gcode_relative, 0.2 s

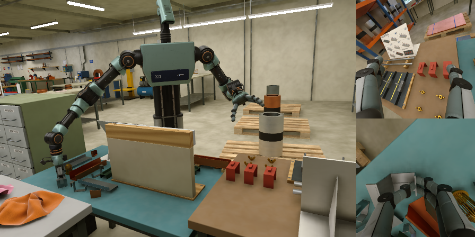R 244 -669 25, 2 0 -100, -96 -29 -2, 0, tips 0 -7 145, 12 7 146, -12 7 146. L 535 286 366, 91 -14 -39, -34 -78 -52, 126, tips 0 75 145, 12 -74 147, -12 -74 147. Base. Camera 1562 -236 614, -96 18 -23, 20 98 -6

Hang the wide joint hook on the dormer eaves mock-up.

T1 G91 G1 X-0.4 Y0.0 Z2.3
